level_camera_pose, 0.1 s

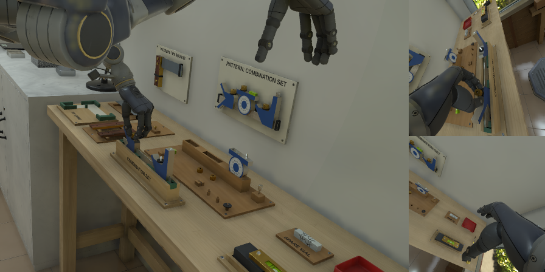R 150 92 680, 0 100 0, 83 0 56, 96, tips 15 -12 123, 21 106 124, 4 106 125, -13 107 122, -28 104 102. L -157 434 1132, -1 100 0, -85 -1 53, 16, tips 14 -31 124, 24 -62 125, 6 -63 125, -10 -43 57, -22 -41 51. Base. Camera 534, 4 34 94, 99 -12 0
R537523420500600500583500556096t500500500i500500500m500500500r500500500l500500500 L461608533499600500415499553016t500500500i500500500m500500500r500500500l500500500 B500500500

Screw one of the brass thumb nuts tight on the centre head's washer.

R538523420 L461608533499600500402499520015i500499500m500501500
